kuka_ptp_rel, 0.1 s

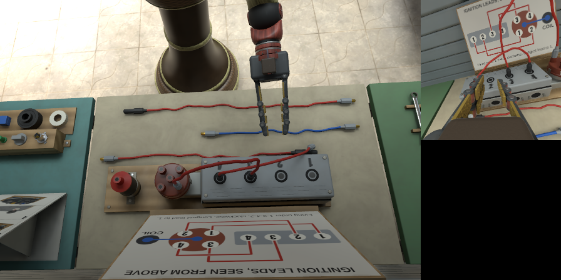R joints -13 22 83 41 40 -39 -9, 825 62 191, 90 -22 -38, -31 -93 -21, 34. Torso joints 438. Camera 1055 -133 882, -34 4 -94, 31 95 -7

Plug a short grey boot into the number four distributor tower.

PTP_REL {A1 -1.42, A2 1.58, A3 -1.42, A4 -0.15, A5 2.73, A6 1.49, A7 0.19}
